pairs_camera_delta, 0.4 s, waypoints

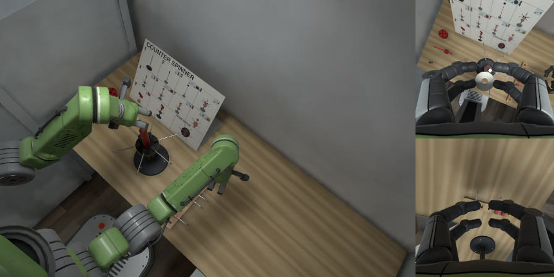R 46 152 987, -1 46 89, -39 82 -43, 11, tips 18 -14 131, 18 14 131, -18 14 130, -18 -14 130. L -225 -73 832, 7 -1 100, 95 32 -6, 23, tips 18 20 131, 18 -19 130, -18 -23 132, -18 23 132. Base. Camera 1938, 8 -42 -90

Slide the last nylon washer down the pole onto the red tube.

R: position x=+0 y=+0 z=+0 grip=-1 index index_x=+0 index_y=+0 index_z=+0 middle middle_x=+0 middle_y=+0 middle_z=+0 ring ring_x=+0 ring_y=+0 ring_z=+0 | L: position x=+4 y=+12 z=+0 rotation rx=-0.2 ry=-0.9 rz=+2.1 grip=-1 thumb thumb_x=+0 thumb_y=+0 thumb_z=+0 index index_x=+0 index_y=+0 index_z=+1 middle middle_x=+0 middle_y=+24 middle_z=-15 ring ring_x=+0 ring_y=-25 ring_z=-15 | base forward=+0 left=+0 turn_left=+0.0
